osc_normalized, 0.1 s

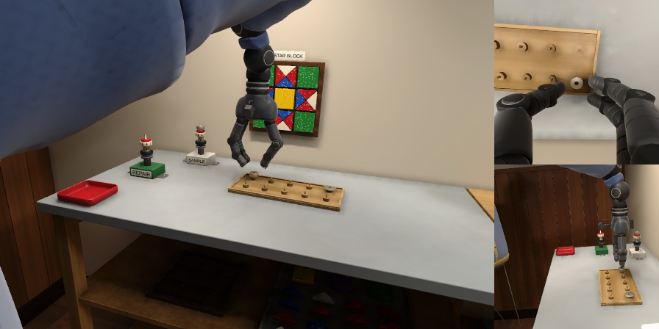R 784 72 69, 0 0 -100, -33 94 0, 35, tips 0 -29 177, 15 28 178, -15 28 178. Camera 105 -457 331, 74 60 -31, 64 -77 3

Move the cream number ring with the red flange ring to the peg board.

[-0.046, 0.073, 0.095, 0.000, 0.000, 0.000, 0.54, 0.000, 0.000, 0.000, 0.000, 0.000, 0.000, 0.000, 0.000, 0.000]
